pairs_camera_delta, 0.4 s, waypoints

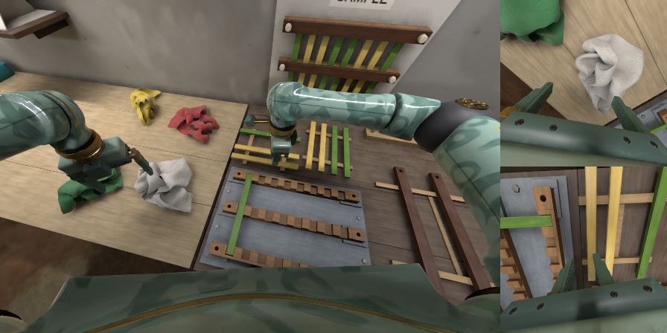R 80 -32 543, -1 53 85, 3 -84 53, 35. L -333 32 446, 0 54 84, 91 -35 23, 110. Base. Camera 520, 0 -54 -84

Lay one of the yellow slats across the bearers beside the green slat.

R: position x=+14 y=-6 z=+21 rotation rx=+0.3 ry=+5.9 rz=+9.4 | L: position x=+0 y=+0 z=+0
